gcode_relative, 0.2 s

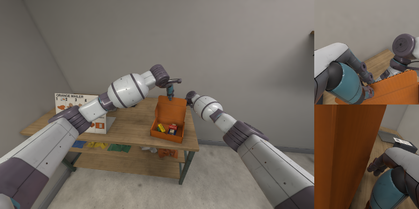R 811 -52 895, -26 21 -94, 17 97 17, 119, tips 21 -14 152, 30 129 154, 6 130 155. L 784 -31 1127, 6 -17 -98, -99 11 -8, 0, tips 24 -46 153, 35 -62 155, 6 -66 154. Base. Head 5 37. Camera 152 6 1534, 80 7 -60, 9 -100 0

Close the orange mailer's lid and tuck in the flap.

T2 G91 G1 X-3.9 Y0.4 Z-1.3 A-1.9 B-9.9 C0.0 S0.0
